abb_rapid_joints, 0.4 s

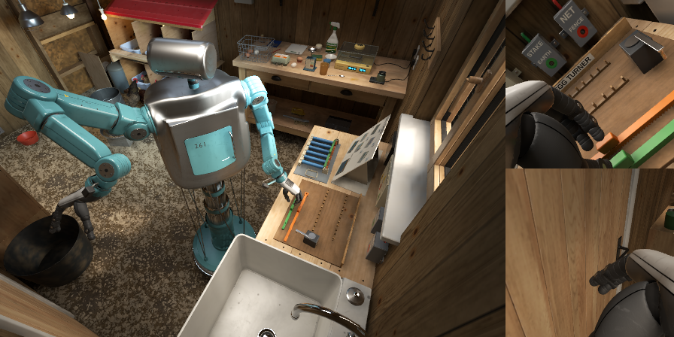R joints -10 135 7 130 -97 94 11, 352 -489 507, 50 -41 -76, -63 -78 0, 96, tips 15 -12 123, 21 106 124, 4 106 125. L joints -24 23 -15 117 -27 -67 71, 296 312 79, 9 6 -99, -79 -60 -11, 20, tips 15 -29 124, 24 -64 126, 6 -64 125. Torso joints 477. Base. Camera 919 -201 1139, -62 30 -72, 46 89 -2
T_ROB_R: MoveAbsJ [-10.2,134.8,7.1,129.7,-97.3,94.2,11.5], vmax, fine, tool0;
T_ROB_R: g_MoveTo 96.0;
T_ROB_R: Set_thumb [15.0,-12.0,123.1];
T_ROB_R: Set_index [21.2,105.6,124.3];
T_ROB_R: Set_middle [4.0,106.3,125.3];
T_ROB_L: MoveAbsJ [-24.4,23.1,-15.3,117.2,-27.4,-66.6,71.0], vmax, fine, tool0;
T_ROB_L: g_MoveTo 20.0;
T_ROB_L: Set_thumb [15.2,-29.1,124.4];
T_ROB_L: Set_index [23.9,-64.0,125.5];
T_ROB_L: Set_middle [6.4,-64.1,125.2];
Set_torso [476.8];
Set_base [0.0,0.0,0.0];

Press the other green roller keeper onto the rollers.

T_ROB_L: MoveAbsJ [-23.4,22.3,-15.5,112.7,-28.3,-63.6,72.2], vmax, fine, tool0;
T_ROB_L: Set_thumb [15.3,-28.4,124.0];
T_ROB_L: Set_index [23.9,-64.1,125.5];
T_ROB_L: Set_middle [7.0,-64.5,125.2];
